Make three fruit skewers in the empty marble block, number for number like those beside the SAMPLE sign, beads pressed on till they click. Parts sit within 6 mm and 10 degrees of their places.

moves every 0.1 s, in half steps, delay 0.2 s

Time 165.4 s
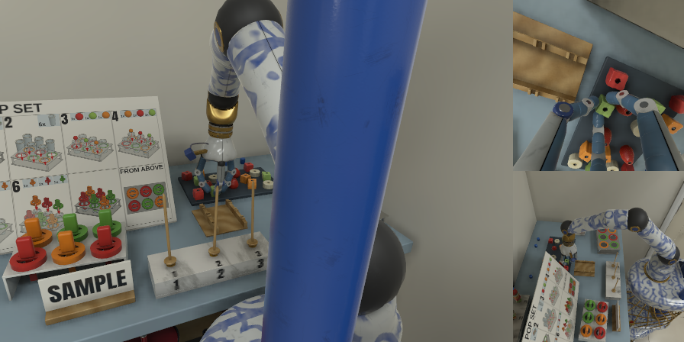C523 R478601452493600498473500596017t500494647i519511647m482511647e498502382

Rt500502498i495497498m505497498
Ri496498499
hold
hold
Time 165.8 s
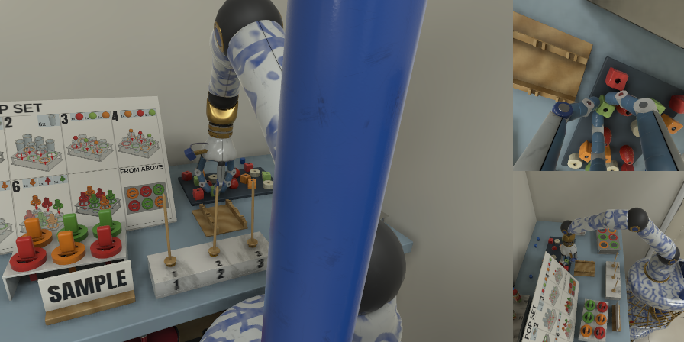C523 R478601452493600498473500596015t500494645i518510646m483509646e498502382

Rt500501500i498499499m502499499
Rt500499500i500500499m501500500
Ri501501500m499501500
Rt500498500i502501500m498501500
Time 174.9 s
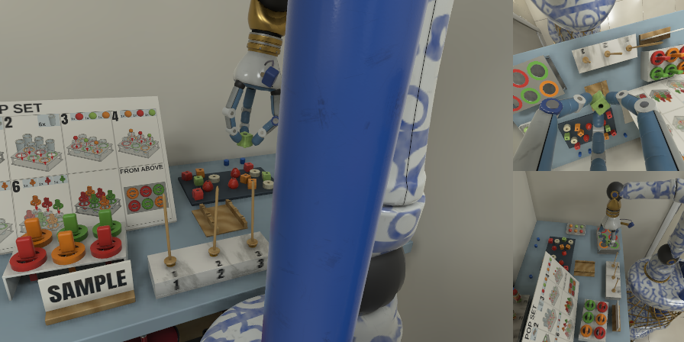C523 R499549400485598488405489531025t500480646i519510646m483510646e533476330

R511510472497494499500
R505504487
hold
hold
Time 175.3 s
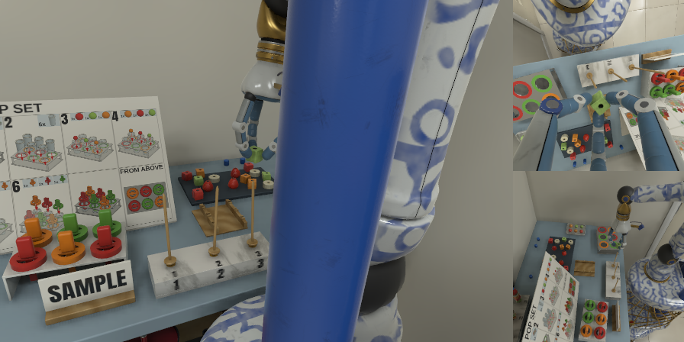C523 R502550392486598487404490526025t500480646i519510646m483510646e536476324

hold
hold
R500500500
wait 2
R501518497
R500536496
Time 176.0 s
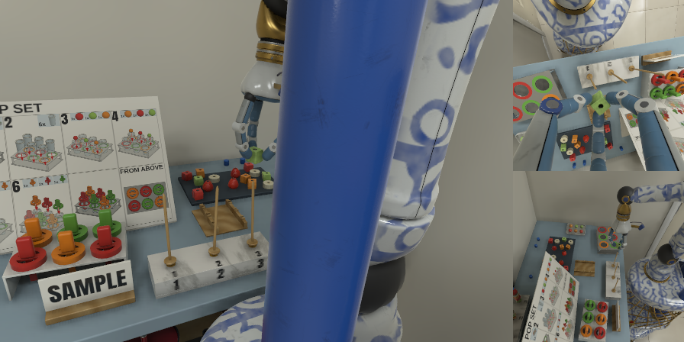C523 R502551392486598486404490526025t500480646i519510646m483510646e536476325

R500542496
R499538498
R500532500
R503532501
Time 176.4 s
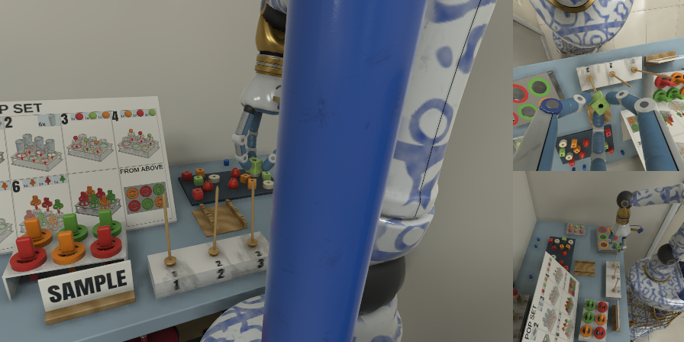C523 R502557392486598486404490526025t500480646i519510646m483510646e536476326

R503546501
R503566501
R501582502
R503586501
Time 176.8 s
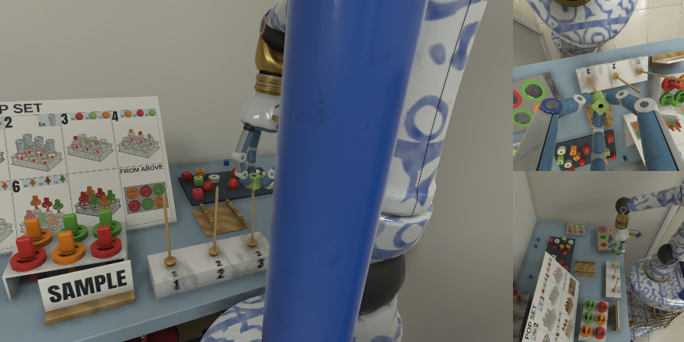C523 R502567392486598486404490526025t500480646i519510646m483510646e534476329

R502570499
R502546499i498500499m502498499
R500522500t500501500i499500500m501499500
R500508500t500499500i501500500m500501500
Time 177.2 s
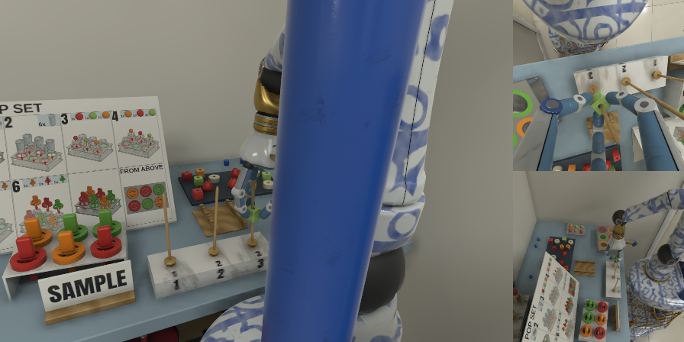C523 R502583392486598486404491527025t500480646i519510646m483510646e530476336

R500502500501498502500t500498500i501501500m499501500
Rt500498500i502501500m498501500
R500498500500500500500t500497500i502502500m498501500
Rt500493500i505503500m495503500
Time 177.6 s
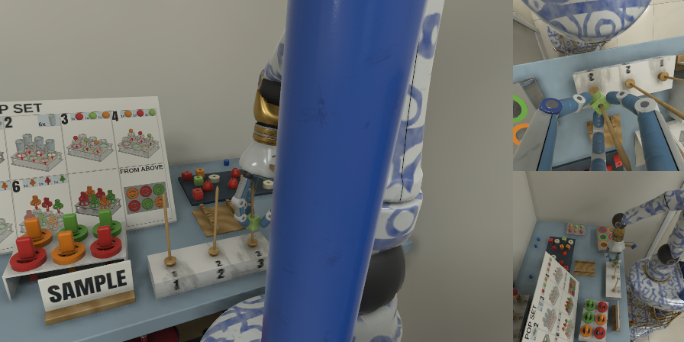C523 R502585392486598486404490526028t500479646i520511646m481511647e530476337

Rt500492500i506504500m493504500
hold
Ri502502501
hold
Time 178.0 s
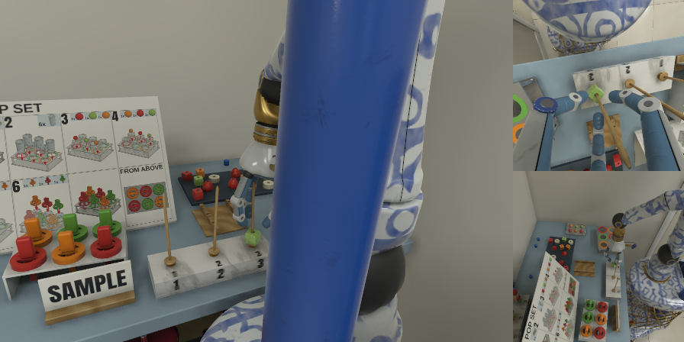C523 R502584392486598486404490526041t500471647i525514646m476514647e530476337

hold
R500478500
R500452500
R502424499
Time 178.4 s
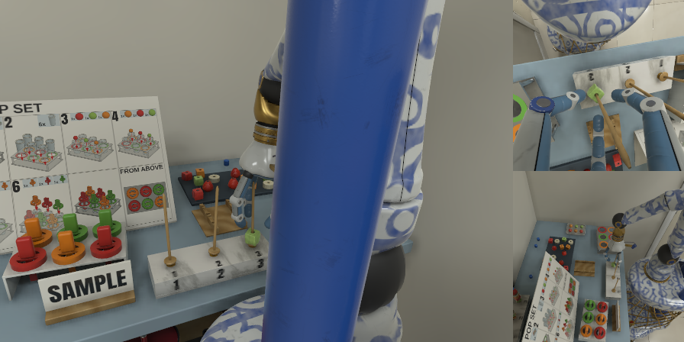C523 R502583392486598486404490526045t500470647i526515647m474515647e530476336

R502406499
R500408500
R499422503t500503500i498498500m503499500
R494446516502498499500t500505499i493496498m506496498
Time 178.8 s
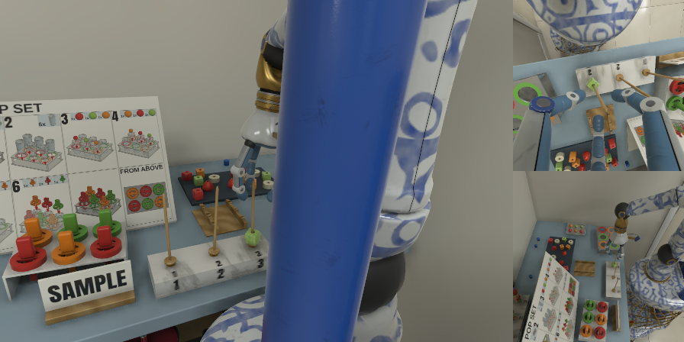C523 R502563392486598487404490526045t500470647i526515647m474515647e535476327

R487466533504496498500t500502500i498499500m502499500
R474480561506492499500
R463488585507490501500
R458494596509490500500
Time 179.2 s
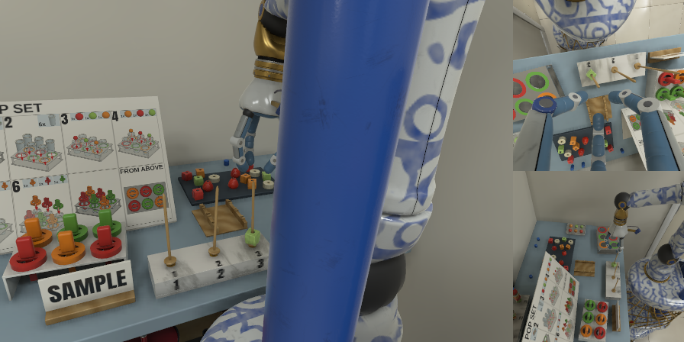C523 R500557399487599489403490523038t500473646i523513646m477513646e533476330

R457498599511488499500
R455502600513488498500
R455504600513488498500
R457508599513488500500
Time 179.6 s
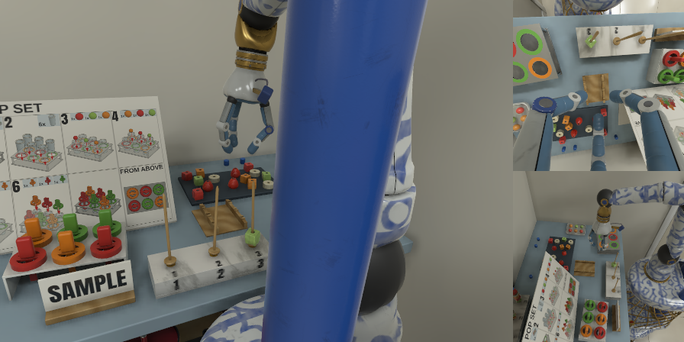C523 R489556422489599495401489513039t500473646i523514647m476514647e523478347

R457512599513486500500
R457518599513488498500
R457522599513488498500e453540572
R459528598513490498500
